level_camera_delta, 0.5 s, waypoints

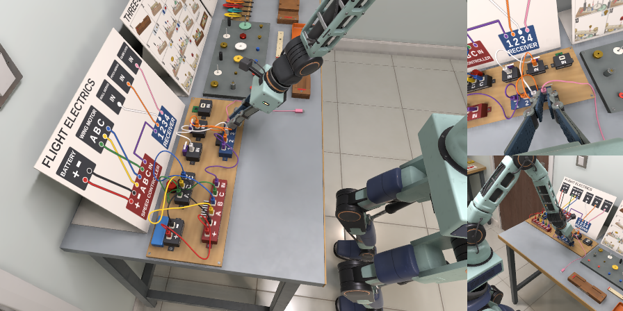R -3 704 611, -54 84 8, 13 -1 99, 11. Base. Camera 764, -1 82 57, 100 1 0

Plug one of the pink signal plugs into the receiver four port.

R501511500500500499489 B500500500
